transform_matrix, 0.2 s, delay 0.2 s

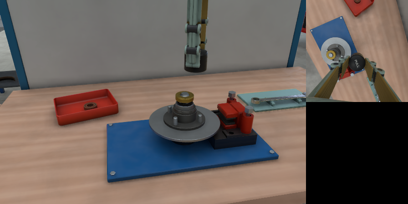R 753 -513 195, 2 -1 -100, 87 -50 2, 56. Camera 144 -305 372, 89 -14 -44, -16 -99 -3
matrix: 0.500 0.866 0.017 0.753 0.866 -0.500 -0.012 -0.513 -0.002 0.020 -1.000 0.195; gripper: 0.056

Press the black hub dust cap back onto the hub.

matrix: 0.500 0.866 -0.001 0.670 0.866 -0.500 0.000 -0.468 0.000 -0.001 -1.000 0.196; gripper: 0.052
